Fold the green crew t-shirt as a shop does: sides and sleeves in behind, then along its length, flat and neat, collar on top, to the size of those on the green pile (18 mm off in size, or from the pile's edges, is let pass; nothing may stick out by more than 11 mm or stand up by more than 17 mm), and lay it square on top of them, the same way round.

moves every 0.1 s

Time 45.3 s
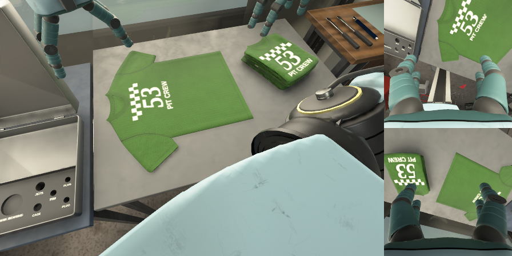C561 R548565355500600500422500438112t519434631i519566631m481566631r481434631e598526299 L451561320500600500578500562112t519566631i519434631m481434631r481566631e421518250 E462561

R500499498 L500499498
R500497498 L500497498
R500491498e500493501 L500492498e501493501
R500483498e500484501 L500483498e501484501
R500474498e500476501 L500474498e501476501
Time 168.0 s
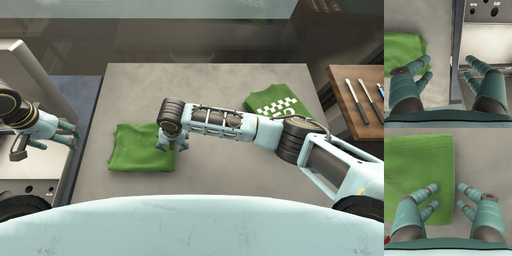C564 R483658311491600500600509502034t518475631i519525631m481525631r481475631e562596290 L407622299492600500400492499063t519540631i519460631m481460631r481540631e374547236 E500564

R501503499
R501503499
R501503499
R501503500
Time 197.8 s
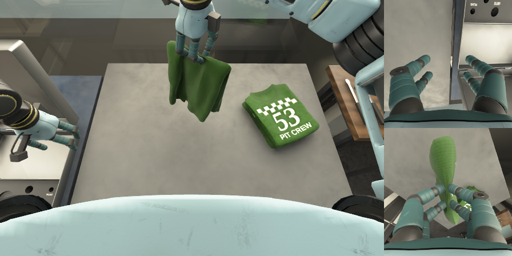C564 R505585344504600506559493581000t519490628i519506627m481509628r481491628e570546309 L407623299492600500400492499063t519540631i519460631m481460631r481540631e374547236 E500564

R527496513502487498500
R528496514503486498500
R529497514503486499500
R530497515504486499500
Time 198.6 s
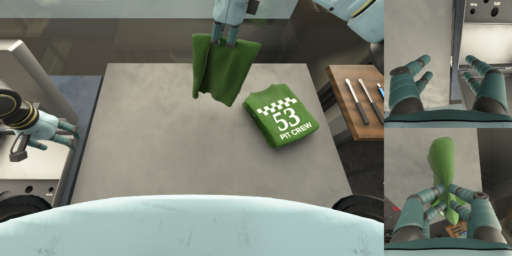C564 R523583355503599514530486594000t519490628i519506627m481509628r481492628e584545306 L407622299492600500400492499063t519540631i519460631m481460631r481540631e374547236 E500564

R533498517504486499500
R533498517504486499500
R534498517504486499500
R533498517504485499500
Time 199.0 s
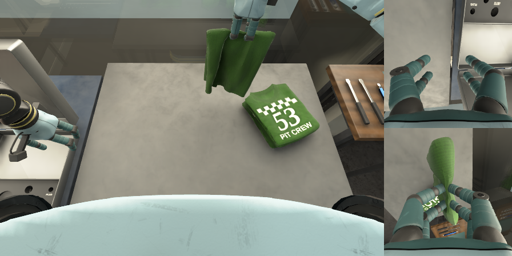C564 R533582361502598518515482597000t519490628i519506627m481509628r481492628e590544303 L407622299492600500400492499063t519540631i519460631m481460631r481540631e374547235 E500564

R533498516505485498500
R531499515505485498500
R530499514504486499500
R529499514504487500500
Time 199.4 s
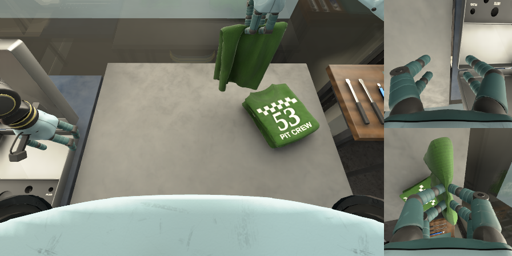C564 R543582367500597523498477597000t519490628i519506627m481509628r481492628e595545300 L407622299492600500400492499063t519540631i519460631m481460631r481540631e374547235 E500564

R528499514504488500500
R527500513504489500500
R526501512503489500500
R526501512503490500500
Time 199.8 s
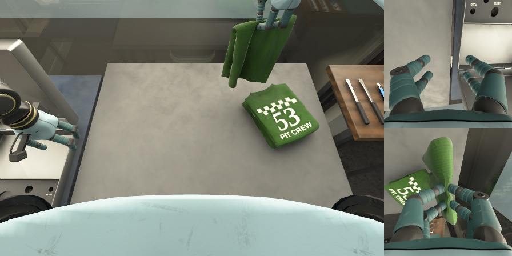C564 R552582372496596526486473595000t519490628i519506627m481509628r481492628e599546298 L407622299492600500400492499063t519540631i519460631m481460631r481540631e374547235 E500564

R525501512503490501500
R524502511504490501500
R524502511504489501500
R524503511504489500500
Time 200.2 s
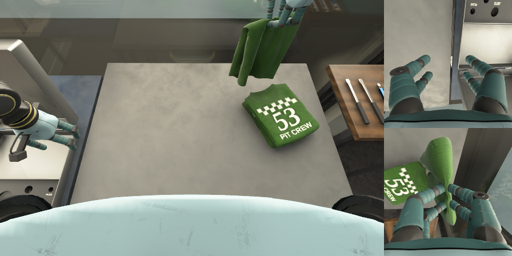C564 R559583376492595529475470592000t519490628i519506627m481509628r481492628e602547296 L407622299492600500400492499063t519540631i519460631m481460631r481540631e374547235 E500564

R523503511503489500500
R522503510503490500500
R520503509503490501500
R515502506
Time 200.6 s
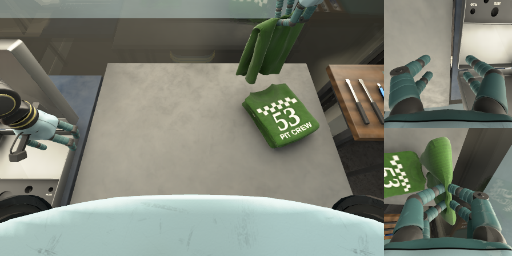C564 R566584380488594531465467587000t519490628i519506627m481509628r481492628e603548294 L407622299492600500400492499063t519540631i519460631m481460631r481540631e374547235 E500564

hold
hold
hold
hold
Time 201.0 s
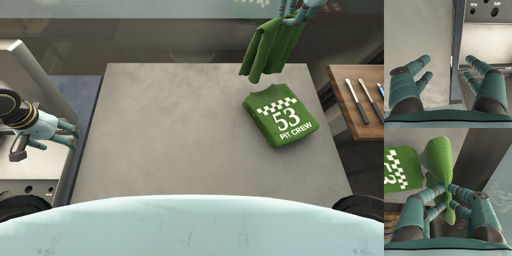C564 R568585381486594531462466586000t519490628i519506627m481509628r481492628e604549294 L407622299491600500400491499063t519540631i519460631m481460631r481540631e374547235 E500564

hold
hold
R500499498
R499499498
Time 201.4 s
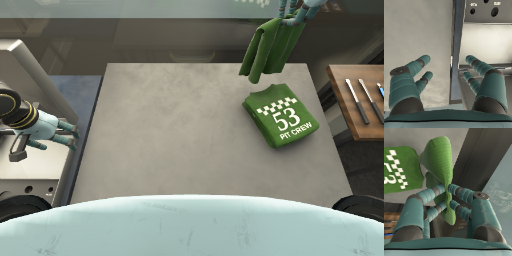C564 R568585381486594531462466586000t519490628i519506627m481509628r481492628e604549294 L407622299492600500400492499063t519540631i519460631m481460631r481540631e374547235 E500564

R499499498500499500500
hold
R500499499
hold
hold
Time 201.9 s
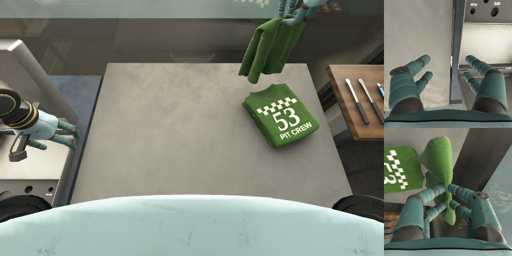C564 R568585381486594531461466586000t519490628i519506627m481509628r481492628e604549294 L407622299492600500400492499063t519540631i519460631m481460631r481540631e374547235 E500564

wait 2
R496503508
R492507517
R489510524
R489512525
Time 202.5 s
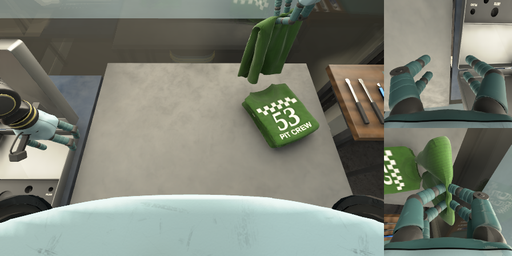C564 R566587386486594531461466586000t519490628i519506627m481509628r481492628e599549298 L407622299491600500400491499063t519540631i519460631m481460631r481540631e374547236 E500564

R489512523
R491513520
R493513517
R494514513
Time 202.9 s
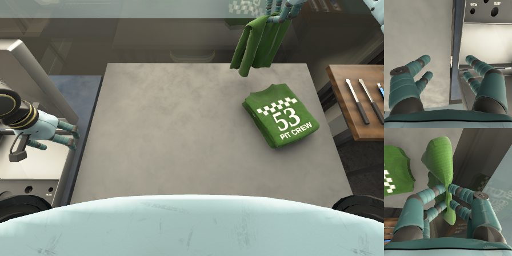C564 R563591393486594531461466586000t519490628i519506627m481509628r481492628e591550303 L407622299491600500400491499063t519540631i519460631m481460631r481540631e374547235 E500564

R496514510501500500500
R497514506
R499514502
R501515498
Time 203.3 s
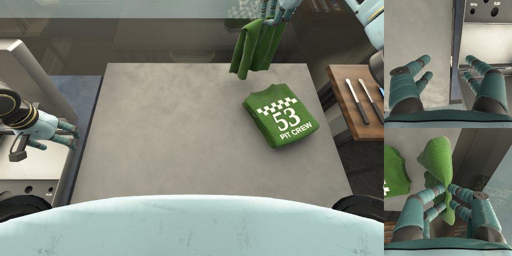C564 R561596396486594531462466586000t519490628i519506627m481509628r481492628e587551304 L407622299492600500400492499063t519540631i519460631m481460631r481540631e374547235 E500564

R502516495
R503517493
R504517492
R504518491
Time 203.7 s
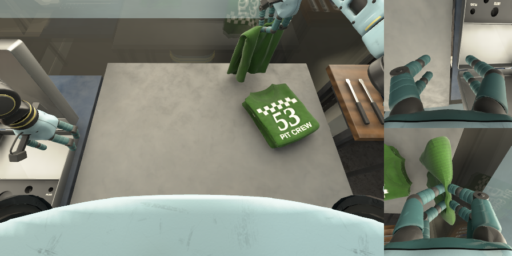C564 R562601395486594531462466586000t519490628i519506627m481509628r481492628e589554303 L407622299492600500400492499063t519540631i519460631m481460631r481540631e374547235 E500564

R504517489
R505515489
R505514488e512504493
R506513487
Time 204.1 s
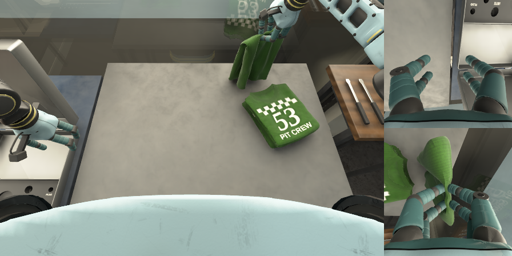C564 R563607392486594531462466586000t519490628i519506627m481509628r481492628e593557301 L407622299492600500400492499063t519540631i519460631m481460631r481540631e374547235 E500564

R506512485
R507512483501500501500
R508511482
R509510481
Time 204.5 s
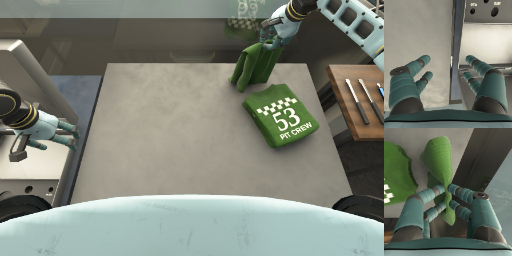C564 R565611387486594532462465586000t519490628i519506627m481509628r481492628e599559297 L407622299492600500400492499063t519540631i519460631m481460631r481540631e374547235 E500564

R509510480
R509509480
R508509480
R508508480
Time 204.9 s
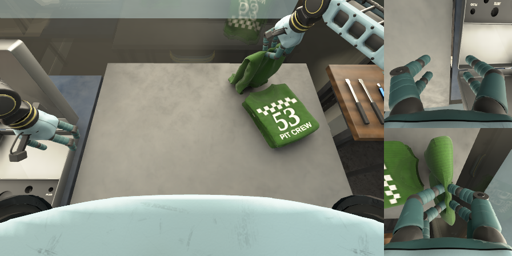C564 R568615381486593533462464585000t519490628i519506627m481509628r481492628e605560292 L407622299492600500400492499063t519540631i519460631m481460631r481540631e374547235 E500564

R508508481501499501500
R508508481502500501500
R508507481502500501500
R508506481502500501500
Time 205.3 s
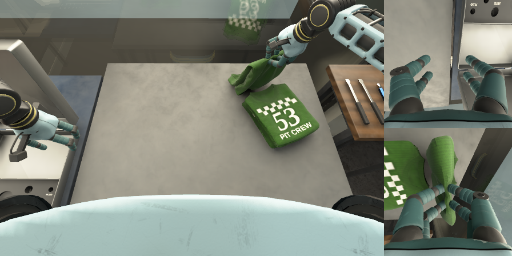C564 R571617375485593534462463585000t519490628i519506627m481509628r481492628e610561287 L407622299492600500400492499063t519540631i519460631m481460631r481540631e374547236 E500564

R508506481502499501500
R508506481502499501500
R508506481502500501500
R508506482502500501500
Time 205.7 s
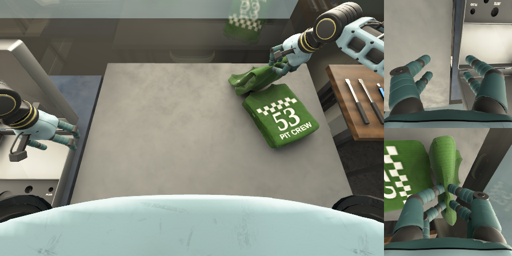C564 R573619370484592536462460584000t519490628i519506627m481509628r481492628e615561281 L407622299492600500400492499063t519540631i519460631m481460631r481540631e374547236 E500564

R508506482502500501500
R507506483502500501500
R507506484503500502500
R507506484503500502500
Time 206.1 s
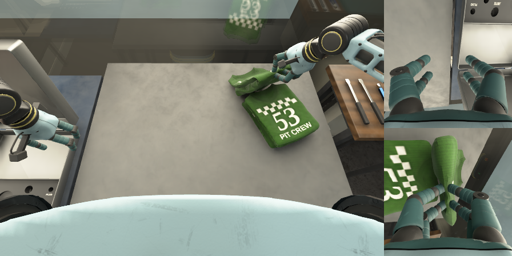C564 R575621365483591539463458583000t519490628i519506627m481509628r481492628e619561275 L407622299492600500400492499063t519540631i519460631m481460631r481540631e374547236 E500564

R507506484504499502500
R506506484504499502500
R506506485504499502500
R506506486504500502500
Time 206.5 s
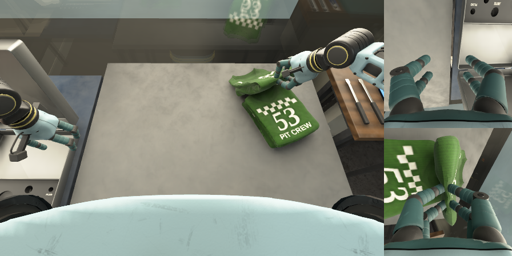C564 R578624360481588543464453581000t519490628i519506627m481509628r481492628e622560269 L407622299492600500400492499063t519540631i519460631m481460631r481540631e374547236 E500564

R506506486504500502500
R505505487504500501500
R505505487504500501500
R505505488504500501500
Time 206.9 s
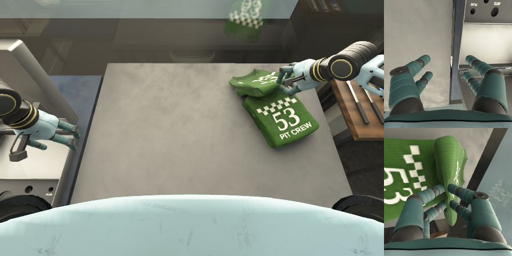C564 R579626356479586547465449579000t519490628i519506627m481509628r481492628e624559264 L407622299491600500400491499063t519540631i519460631m481460631r481540631e374547236 E500564

R504503491
R502502494
R501500497
hold
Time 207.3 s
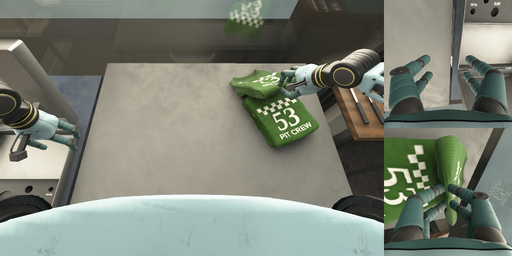C564 R580627354479585548465447577000t519490628i519506627m481509628r481492628e625559262 L407622300491600500400491499063t519540631i519460631m481460631r481540631e374547236 E500564

hold
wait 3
Re499508498
Re498516496
Re498520493
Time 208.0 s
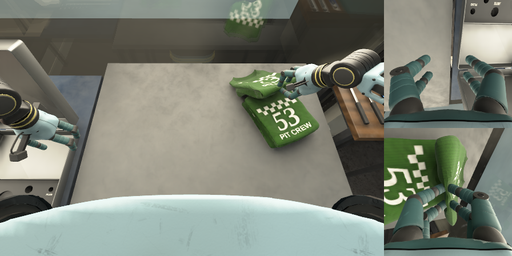C564 R580627354479585548465447577000t519490628i519506627m481509628r481492628e625561261 L407622299491600500400491499063t519540631i519460631m481460631r481540631e374547236 E500564

Re497522493
R500499499e496523493
Re494526493
Re492531492
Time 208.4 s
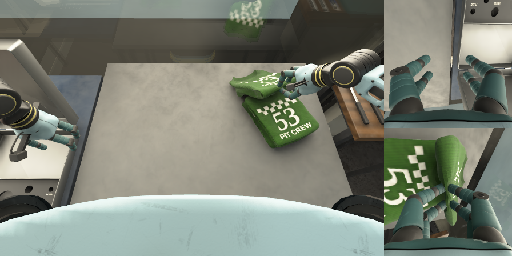C564 R580627354479585548465447578000t519490628i519506627m481509628r481492628e624568259 L407622299491600500400491499063t519540631i519460631m481460631r481540631e374547236 E500564

R500499499501500500500e488536491
Re484542491
R501499499e478546491
Re472550492
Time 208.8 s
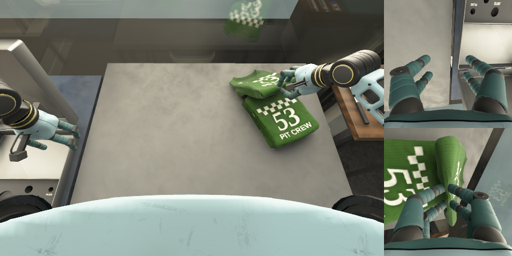C564 R580626354478585548465447577000t519490628i519506627m481509628r481492628e619580256 L407622299492600500400492499063t519540631i519460631m481460631r481540631e374547236 E500564

Re465552494
R502501497501501500500e466545493
R503504494503501501500e476531489
R504506491504500502500
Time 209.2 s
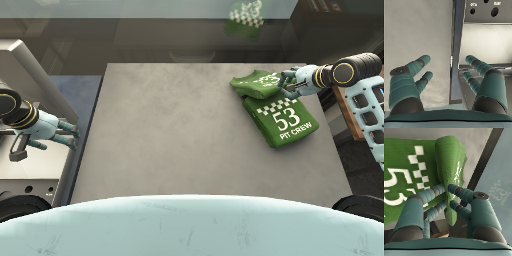C564 R580627354478584549466446577000t519490628i519506627m481509628r481492628e609595253 L407622299492600500400492499063t519540631i519460631m481460631r481540631e374547236 E500564

R504507489505500502500
R504507489506500502500
R504507489506500502500
R504507489506500502500
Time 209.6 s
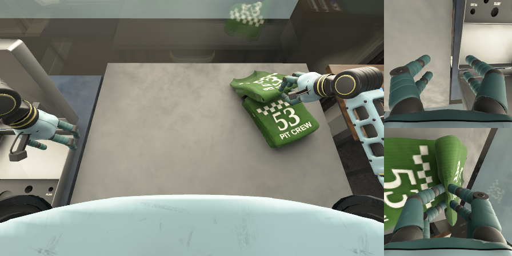C564 R582629351476581554467441574000t519490628i519506627m481509628r481492628e609597247 L407622299491600500400491499063t519540631i519460631m481460631r481540631e374547236 E500564

R504506489506500503500
R504506489506500503500
R504506488506500503500
R504506488506500502500
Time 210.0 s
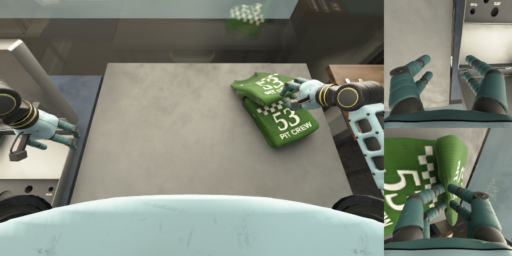C564 R583631348473576559469435570000t519490628i519506627m481509629r481492628e608597240 L407622299492600500400492499063t519540631i519460631m481460631r481540631e374547236 E500564

R505506489506500502500
R504505489505500502500
R504505489505500502500
R504505489505500502500
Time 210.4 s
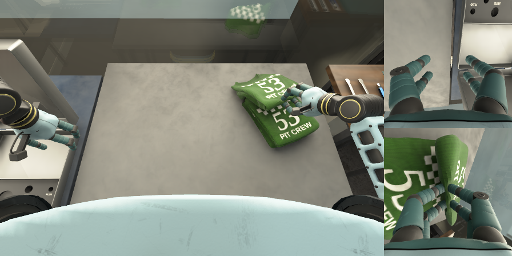C564 R584633344472572564471430566000t519490628i519506627m481509629r481493628e607598233 L407622300492600500400492499063t519540631i519460631m481460631r481540631e374547236 E500564

R504505489505499502500
R504504489505500502500
R504504489505500502500
R504504489505500502500
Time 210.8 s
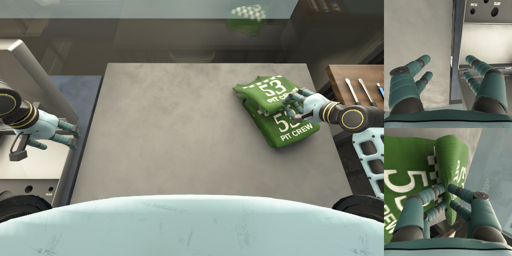C564 R585635341470568567473426562000t519490628i519506627m481509629r481493628e606598228 L407622300492600500400492499063t519540631i519460631m481460631r481540631e374547236 E500564

R504505489505500502500
R504504489505500502500
R505504490505500502500
R505504489504500502500
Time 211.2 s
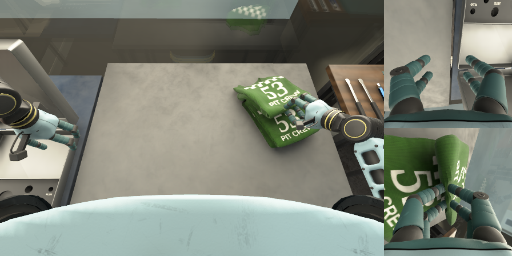C564 R587636338468563571474422558000t519490628i519506627m481509629r481493628e604597223 L407622300492600500400492499063t519540631i519460631m481460631r481540631e374547236 E500564

R505504489504500502500
R505503489
R504503489503500501500
R504503489503500501500
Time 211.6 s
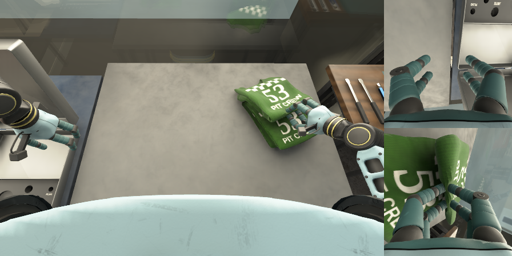C564 R588637335467560573476420555000t519490628i519506627m481509629r481493628e603597219 L407622300492600500400492499063t519540631i519460631m481460631r481540631e374547236 E500564

R504503489503500501500
R504503489503500501500
R504503489503500501500
R504503490503500501500
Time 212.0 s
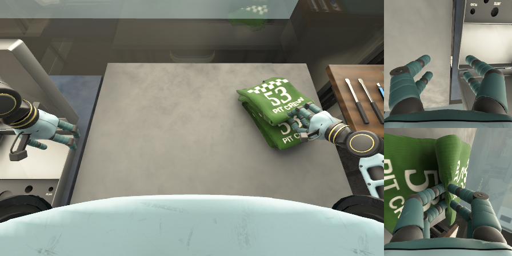C564 R589639332466557575477418552000t519490628i519506627m481509629r481493628e602596215 L407622300492600500400492499063t519540631i519460631m481460631r481540631e374547236 E500564

R504503490503500501500
R504503490504500502500
R504503489
R504502490503500501500
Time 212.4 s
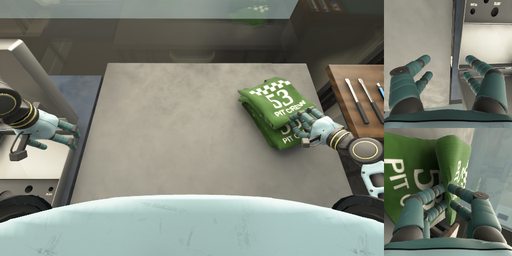C564 R591640329465554577478416549000t519490628i519506627m481509629r481493628e600596212 L407622300492600500400492499063t519540631i519460631m481460631r481540631e374547236 E500564

Rm500462470
hold
hold
hold
hold
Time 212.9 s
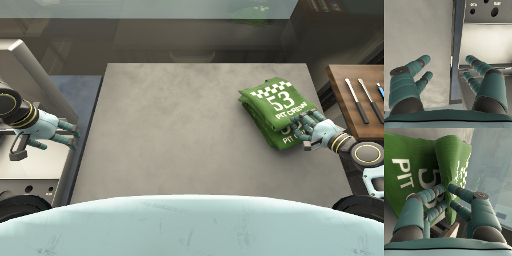C564 R591640328465553578478415548000t519490628i519506627m481509629r481493628e599596211 L407622300491600500400491499063t519540631i519460631m481460631r481540631e374547236 E500564

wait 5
R501498497501500501500
R502497495502500501500
R503496493503500501500
R504495493504500501500
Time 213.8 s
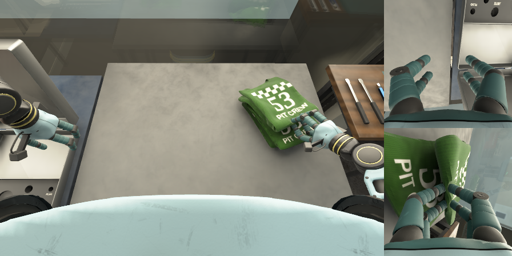C564 R592639327465551578479414547000t519490628i519506627m481509629r481493628e598596210 L407622300491600500400491499063t519540631i519460631m481460631r481540631e374547236 E500564

R504496493504500502500
R503496493504500502500
R503497493503500502500
R503497493503500501500
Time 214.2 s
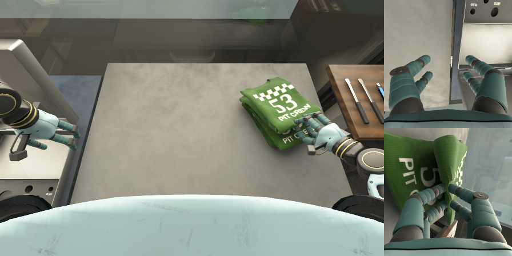C564 R593638325464547580481412543000t519491628i519506627m481510629r481493628e596596208 L407622300491600500400491499063t519540631i519460631m481460631r481540631e374547236 E500564

R503498493503500501500
R503499493504500501500
R503500493504500502500
R503500493504500502500
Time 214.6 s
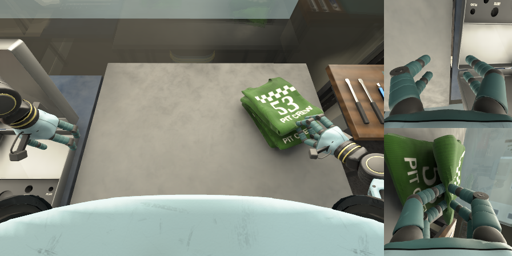C564 R594637323463544582482410540000t519491628i519506627m481510629r481493628e593597206 L407622300491600500400491499063t519540631i519460631m481460631r481540631e374547236 E500564

R503500493504500502500
R503500494505500502500
R503501494505500502500
R502501494505500502500i500466473
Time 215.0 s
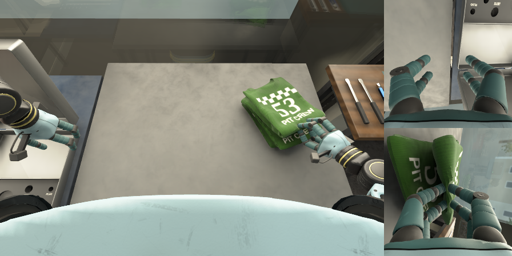C564 R594638321462539584484408536000t519491628i519506627m481510629r481493628e590598205 L407622300491600500400491499063t519540631i519460631m481460631r481540631e374547236 E500564

R502501494504500502500
R502502494504500502500
R503502494504500502500
R503502494505500502500
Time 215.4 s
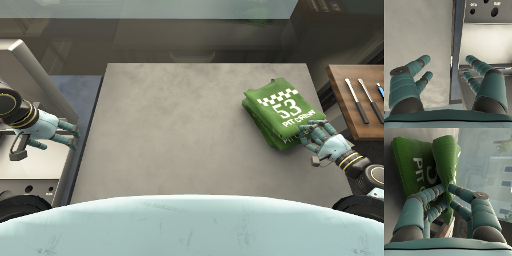C564 R595638319462534586486406532000t519491628i519506627m481510629r481493628e586600205 L407622300492600500400492499063t519540631i519460631m481460631r481540631e374547236 E500564

R503503494505500502500
R502503494504500502500t500524485
R501502496503500501500
hold
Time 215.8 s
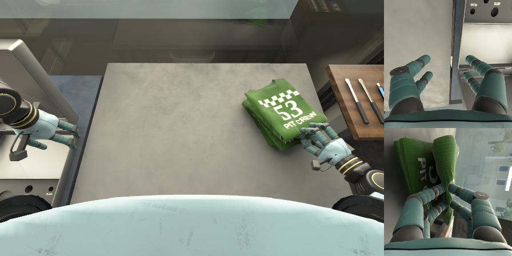C564 R596639318461530587488405527000t519491628i519506627m481510629r481493628e583602205 L407622300492600500400492499063t519540631i519460631m481460631r481540631e374547236 E500564

hold
hold
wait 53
R502500498502500501500
R503501497503500501500
